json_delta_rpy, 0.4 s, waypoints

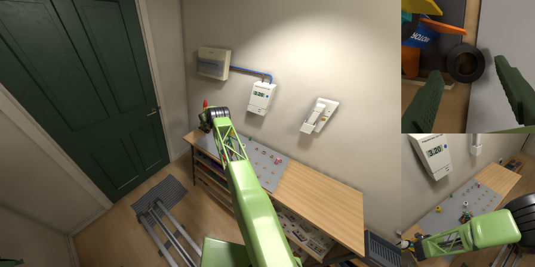R 1168 351 53, 41 -8 -91, -20 -98 0, 63. Base. Camera 24 210 931, 76 14 -63, 18 -98 0

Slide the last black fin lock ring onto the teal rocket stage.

{"arm": {"position": {"x": 11.8, "y": 1.6, "z": -28.0}, "rotation": {"roll": 0.1, "pitch": -0.5, "yaw": -2.0}}}
